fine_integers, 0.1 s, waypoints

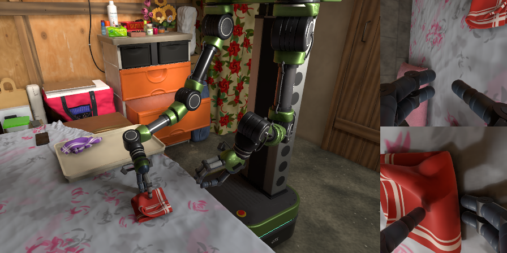R 593 39 498, 1 42 -91, -3 -91 -42, 44, tips 0 -32 146, 12 30 147, -12 30 147. L 500 304 692, 82 -23 -52, -53 -1 -85, 20, tips 0 19 145, 12 -18 146, -12 -18 146. Base. Camera 877 875 1192, -46 -79 -41, -86 51 0
59278,3929,49812,-27045,366,-47,4429,0,-3151,14562,1151,2978,14692,-1152,3000,14683,50049,30407,69169,-15589,17592,-11192,1982,0,1884,14539,1151,-1829,14646,-1152,-1786,14629,0,0,0

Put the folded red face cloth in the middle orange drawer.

59331,4115,49488,-27047,365,-46,4386,0,-3143,14567,1152,2976,14702,-1152,2961,14721,50068,30364,69137,-15602,17684,-11247,2033,0,1876,14542,1152,-1848,14656,-1152,-1794,14623,-4,-15,4
